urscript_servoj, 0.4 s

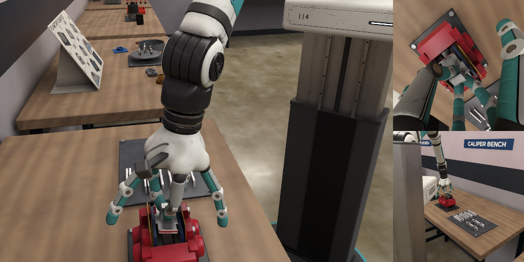R joints 0 59 79 -12 33 142, 725 -26 116, 16 -11 -98, -67 -74 -2, 11, tips 0 -14 146, 89 -29 145, 7 11 145, -7 11 145, -89 -29 145. Torso joints 913. Base. Camera 1065 306 499, -70 -55 -45, -61 79 -1
servoj([-0.0021, 1.0314, 1.3798, -0.2067, 0.5755, 2.4716])
rq_move(237)
set_thumb([0.000, -0.014, 0.146])
set_index([0.089, -0.029, 0.145])
set_middle([0.007, 0.011, 0.145])
set_ring([-0.007, 0.011, 0.145])
set_little([-0.089, -0.029, 0.145])
set_torso([0.913])
set_base([0.000, 0.000, 0.0000])

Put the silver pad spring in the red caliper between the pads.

servoj([0.0360, 1.1122, 1.2370, -0.0295, 0.7252, 2.2926])
rq_move(243)
set_thumb([0.000, 0.013, 0.127])
set_middle([0.001, -0.012, 0.130])
set_ring([-0.002, -0.010, 0.132])
set_little([-0.090, -0.029, 0.145])
set_base([0.000, 0.000, 0.0002])
